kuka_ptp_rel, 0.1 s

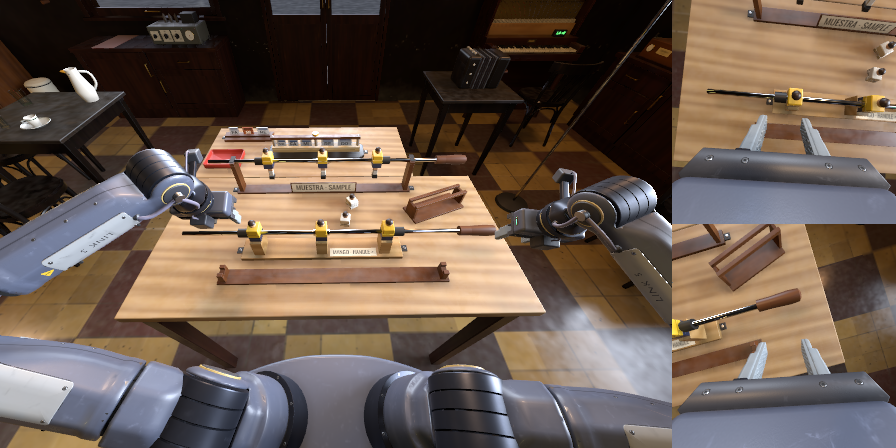R joints 97 52 120 110 105 -87 31, 394 -420 217, 42 -7 -91, -17 -99 0, 49. L joints 74 39 108 112 111 -80 45, 438 270 231, 42 0 -91, 1 -100 0, 48. Torso joints 486. Base. Head 0 50. Camera 49 0 675, 64 0 -77, 0 -100 0

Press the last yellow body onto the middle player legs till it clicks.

; hold
